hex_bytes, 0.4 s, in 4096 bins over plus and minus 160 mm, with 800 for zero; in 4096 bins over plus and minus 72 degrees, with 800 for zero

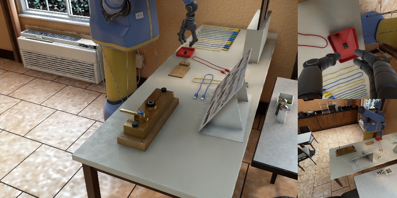R 248 731 1920, -3 97 23, -70 -18 69, 37, tips 0 -31 176, 15 29 178, -15 29 178. Base. Camera 816, -1 52 85, 100 1 0

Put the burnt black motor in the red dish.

78B8AC4C0800800800BC7800800800800800800800800800800800800
